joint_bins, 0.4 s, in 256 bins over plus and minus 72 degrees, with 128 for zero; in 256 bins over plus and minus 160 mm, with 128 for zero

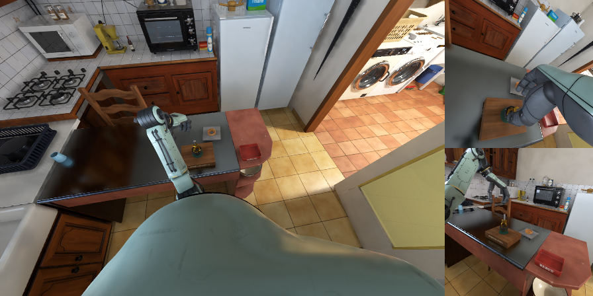R joints -17 27 112 -29 -110 32, 646 88 257, 0 0 -100, 85 -53 0, 58, tips 20 17 149, 27 94 150, 5 94 150, -16 94 145. Torso joints 723. Camera 100 -17 852, 55 -13 -82, -23 -97 0

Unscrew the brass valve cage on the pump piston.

137 124 128 124 128 138 106 128 129 128 128 128 128 128 126 128 128 126 128 128
